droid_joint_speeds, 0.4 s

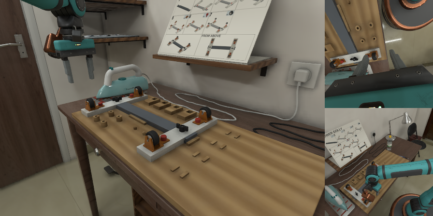R joints -60 -16 117 0 79 -53, 276 369 942, 1 0 -100, -92 -39 -1, 60. Camera 315 -322 1084, 32 87 -38, 94 -35 -2

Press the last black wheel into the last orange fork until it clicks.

[0.00, 0.00, 0.00, 0.00, 0.00, 0.00, 0.46]
